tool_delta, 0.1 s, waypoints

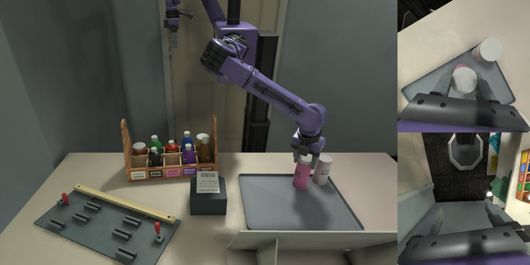R -130 219 1341, 0 100 0, 13 0 -99, 94. L 378 524 720, 19 96 22, 75 0 -66, 51. Base. Camera 640, 0 49 87, 100 1 0

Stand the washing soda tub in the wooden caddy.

R500500500 L503492469500500500490 B500500500
